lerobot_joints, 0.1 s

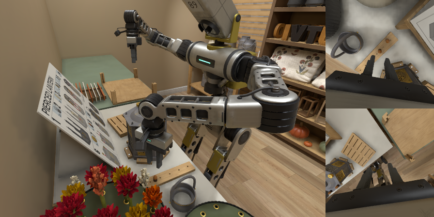R joints 127 81 -94 119 -68 114 -108, 307 -349 313, 0 1 -100, -48 -88 0, 45. L joints 92 43 -100 96 -90 82 -99, 466 198 106, 0 1 -100, 46 -89 -1, 28. Torso joints 422. Base. Camera 654 588 546, -43 -76 -48, -87 49 0
{"right_j1.pos": 126.9, "right_j2.pos": 80.7, "right_j3.pos": -94.2, "right_j4.pos": 118.9, "right_j5.pos": -67.7, "right_j6.pos": 114.5, "right_j7.pos": -108.3, "right_grip.pos": 41, "left_j1.pos": 91.6, "left_j2.pos": 43.3, "left_j3.pos": -99.8, "left_j4.pos": 96.5, "left_j5.pos": -89.8, "left_j6.pos": 81.7, "left_j7.pos": -99.4, "left_grip.pos": 25, "t1.pos": 421.8, "forward.pos": 0.0, "left.pos": 0.0, "turn_left.pos": 0.0}

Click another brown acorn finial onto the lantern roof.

{"right_j1.pos": 126.9, "right_j2.pos": 80.7, "right_j3.pos": -94.2, "right_j4.pos": 119.0, "right_j5.pos": -67.7, "right_j6.pos": 114.5, "right_j7.pos": -108.3, "right_grip.pos": 41, "left_j1.pos": 87.7, "left_j2.pos": 42.7, "left_j3.pos": -101.2, "left_j4.pos": 95.7, "left_j5.pos": -93.2, "left_j6.pos": 77.7, "left_j7.pos": -98.8, "left_grip.pos": 25, "t1.pos": 421.9, "forward.pos": 0.0, "left.pos": 0.0, "turn_left.pos": 0.0}
